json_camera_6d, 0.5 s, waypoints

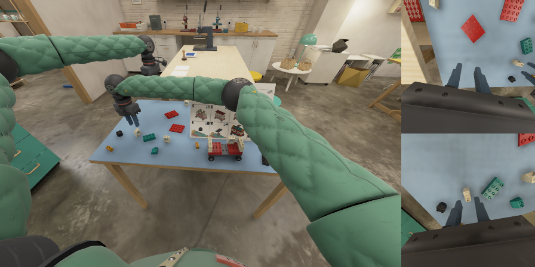R -354 -54 710, 0 73 69, 95 21 -23, 29. L -275 -284 803, -1 72 69, -33 65 -69, 29. Base. Head 6 43. Camera 540, 0 -72 -69
{"right": {"position": [-0.354, -0.054, 0.710], "rotation": [0.312, -0.654, 0.689, 0.950, 0.214, -0.227], "gripper": 0.029}, "left": {"position": [-0.275, -0.284, 0.803], "rotation": [0.945, 0.233, -0.230, -0.327, 0.651, -0.685], "gripper": 0.029}, "base": [0.000, 0.000, 0.000], "head": [0.107, 0.751]}

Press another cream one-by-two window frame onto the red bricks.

{"right": {"position": [-0.357, -0.042, 0.720], "rotation": [0.315, -0.652, 0.690, 0.949, 0.219, -0.226], "gripper": 0.029}, "left": {"position": [-0.233, -0.275, 0.805], "rotation": [0.945, 0.230, -0.232, -0.327, 0.651, -0.685], "gripper": 0.029}, "base": [0.000, 0.000, -0.001], "head": [0.121, 0.753]}
